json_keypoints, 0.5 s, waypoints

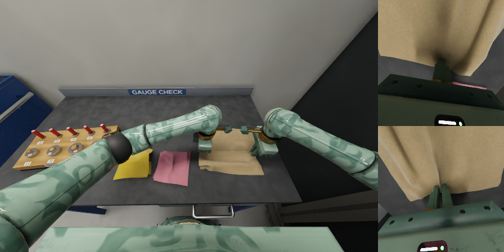R 401 -286 834, -1 1 -100, 100 -7 -1, 7. L 418 -62 834, 0 0 -100, -100 8 0, 0. Base. Head 0 52. Camera 149 0 1343, 62 0 -79, 0 -100 0
{"right": {"points": [401.4, -287.0, 954.0, 386.9, -285.3, 834.1, 414.3, -287.1, 834.0]}, "left": {"points": [417.7, -62.0, 953.7, 407.7, -61.2, 833.7, 427.6, -62.7, 833.7]}, "base": [0.0, 0.0, 0.000], "head": [-0.001, 0.906]}

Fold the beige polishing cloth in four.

{"right": {"points": [402.5, -287.0, 960.0, 391.9, -285.5, 840.0, 413.4, -286.9, 840.0]}, "left": {"points": [418.3, -61.9, 959.7, 406.9, -61.2, 839.8, 428.4, -62.6, 839.6]}, "base": [0.2, -0.3, 0.000]}
